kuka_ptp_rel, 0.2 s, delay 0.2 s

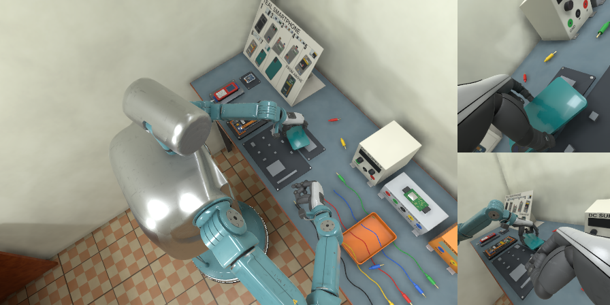R joints 41 83 -65 124 138 -26 -15, 332 -182 167, -34 74 -57, 91 42 0, 0, tips 21 45 81, 17 48 125, 6 43 74. L joints 36 13 -46 98 11 -78 34, 510 53 45, 0 0 -100, -97 24 0, 48, tips 15 -4 125, 15 -88 124, 7 -44 63. Torso joints 330. Base. Camera 98 -472 1224, 10 46 -88, 84 -52 -17

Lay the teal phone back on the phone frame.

R: PTP_REL {A1 -0.02, A2 0.01, A3 0.02, A4 -0.03, A5 0.08, A6 -0.03, A7 -0.08}
L: PTP_REL {A1 -0.21, A2 5.76, A3 0.92, A4 2.76, A5 9.30, A6 3.11, A7 -8.63}
L: GRIP(32.4)
